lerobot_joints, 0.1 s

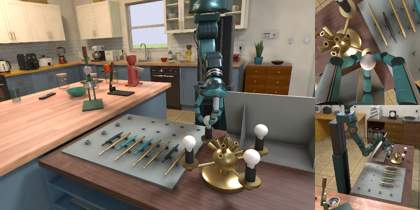R joints -21 18 129 1 -95 166, 486 138 172, 25 -6 -97, -83 -53 -18, 36, tips 0 -25 152, 23 13 152, -23 13 152. Torso joints 743. Base. Camera 1201 335 481, -82 -48 -31, -49 87 -6
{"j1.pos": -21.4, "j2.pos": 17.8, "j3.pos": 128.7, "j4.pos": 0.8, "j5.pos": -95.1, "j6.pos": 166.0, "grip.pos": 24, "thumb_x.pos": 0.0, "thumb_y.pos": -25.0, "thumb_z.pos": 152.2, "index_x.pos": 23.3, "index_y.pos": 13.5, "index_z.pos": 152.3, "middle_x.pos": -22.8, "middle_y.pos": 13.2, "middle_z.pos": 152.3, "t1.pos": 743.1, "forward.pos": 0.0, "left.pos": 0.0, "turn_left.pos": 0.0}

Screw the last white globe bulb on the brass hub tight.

{"j1.pos": -23.9, "j2.pos": 18.2, "j3.pos": 128.0, "j4.pos": -6.2, "j5.pos": -95.0, "j6.pos": 170.4, "grip.pos": 14, "thumb_x.pos": 0.0, "thumb_y.pos": -14.7, "thumb_z.pos": 148.2, "index_x.pos": 8.7, "index_y.pos": 5.3, "index_z.pos": 146.1, "middle_x.pos": -9.6, "middle_y.pos": 5.6, "middle_z.pos": 146.2, "t1.pos": 743.2, "forward.pos": 0.0, "left.pos": 0.0, "turn_left.pos": 0.0}
